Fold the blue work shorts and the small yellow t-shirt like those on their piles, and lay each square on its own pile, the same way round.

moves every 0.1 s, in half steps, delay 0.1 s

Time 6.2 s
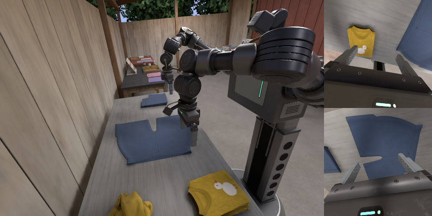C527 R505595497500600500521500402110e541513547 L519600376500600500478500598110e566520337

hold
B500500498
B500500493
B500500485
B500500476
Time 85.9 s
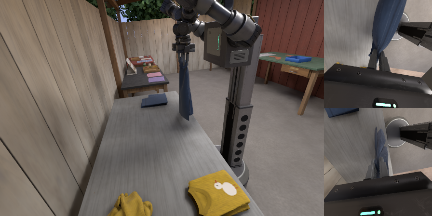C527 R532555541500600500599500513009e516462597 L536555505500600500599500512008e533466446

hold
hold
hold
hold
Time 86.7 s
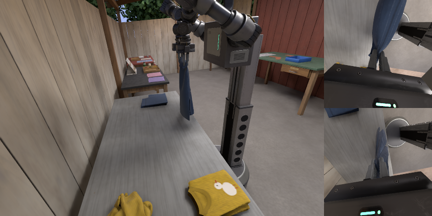C527 R531555541500600500599500513009e516462597 L536556505500600500599500512008e533466446

hold
hold
hold
hold
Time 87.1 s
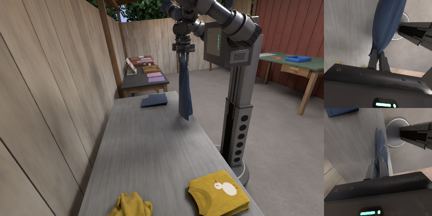C527 R532555541500600500599500513009e516462597 L536555505500600500599500512008e533466446

hold
hold
hold
hold
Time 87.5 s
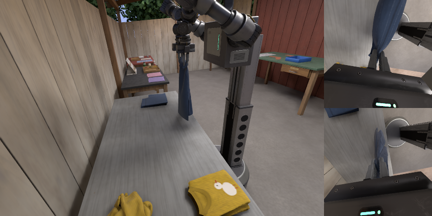C527 R531555541500600500599500513009e516462597 L536555505500600500599500512008e533466446

hold
hold
hold
hold
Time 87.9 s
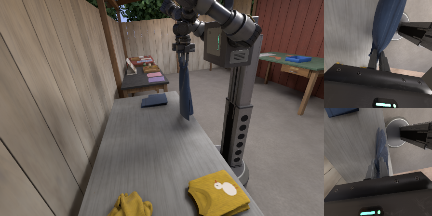C527 R531555541500600500599500513009e516462597 L536555505500600500599500512008e533466446

hold
hold
hold
hold
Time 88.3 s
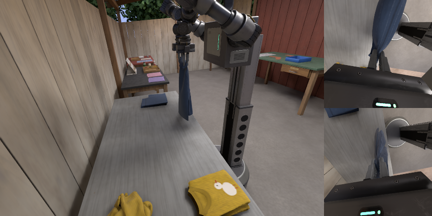C527 R531555541500600500599500513009e516462597 L536555505500600500599500512008e533466446

hold
hold
hold
hold
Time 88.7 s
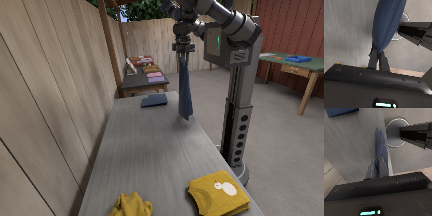C527 R531555541500600500599500513009e516462597 L536555505500600500599500512008e533466446

hold
R498504499 L498504499
R496510499 L496510499
R493520496 L495520496
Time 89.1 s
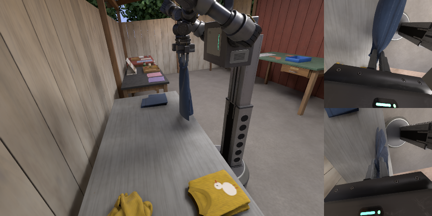C527 R531556541500600500599500513009e516462597 L536556505500600500599500512008e532467446

R491526495 L491528495
R487532494 L487534494
R485536493 L485536493
R483538495 L485538493
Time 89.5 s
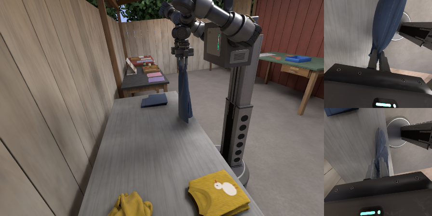C527 R529562540500600500599500513009e513466594 L534562504500600500599500512008e530471446

R482538496 L483536495
R480538496 L478536495
R474538496 L474538496
R466540494 L468542494
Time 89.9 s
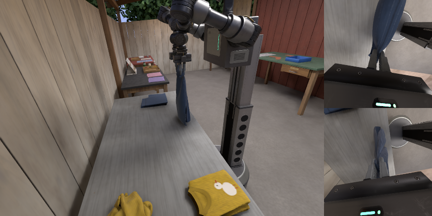C527 R525571539500600500599500513009e509473592 L529570503500600500599500512008e527478446

R460544494 L460546494
R452548493e485536493 L452550493499500502500
R445552493499500502500e488534492 L445552493
R442554492e486542491 L444554493
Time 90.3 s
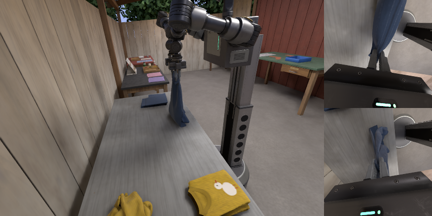C527 R515581537500600500599500513009e506482591 L520581502500600500599500513008e523487446

R440556492 L440556492499500502500
R435556492499500504500 L433556492e489538509
R432558491 L432558491501500504500e490538512
R430556490 L430556490
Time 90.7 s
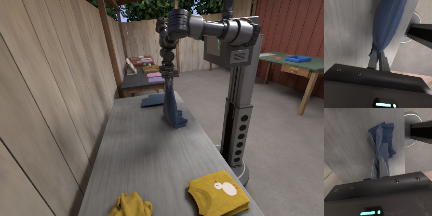C527 R502593536499600500599501513009e503491589 L507593500499600500599501513008e520496447

R428556490 L430558490
R430556490499502504500 L429556492499500502500
R432556491 L429554492
R433552492499500504500 L433552494499500504500
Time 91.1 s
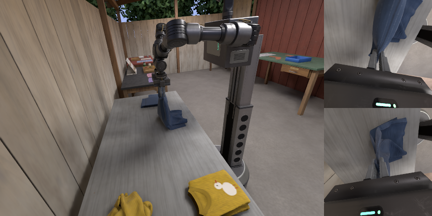C527 R487606534498600500599502513009e501502585 L491606498498600500599502513008e518506450

R435548492e502536467 L435550492
R437546493 L439546493
R442540490501500504500 L444542493501500503500
R448536492e505554472 L449538495
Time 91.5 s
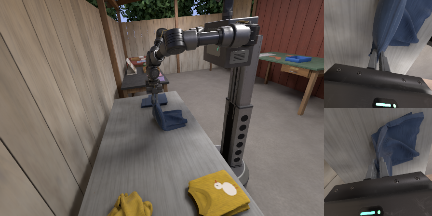C527 R473616532497600499599503513009e501511579 L478616496497600499599503513008e517515457

R456532494 L455534496
R463528497 L461526498499500504500
R470522497e511538478 L469522499
R480514496 L480514498
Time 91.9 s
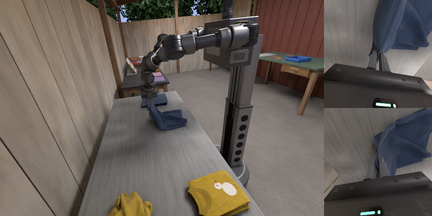C527 R464623531496600500599504513009e503521572 L468623495496600499599504513008e516522465

R488510498 L488508498
R492502498499500502500 L494504498
hold
hold
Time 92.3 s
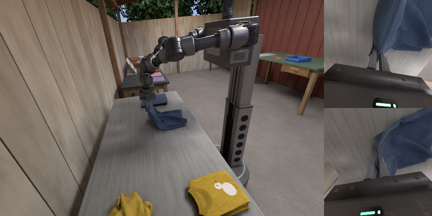C527 R461625530495600499599505513009e504526569 L466625495496600499599504513008e517525468

hold
hold
L500498500
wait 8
B506500500
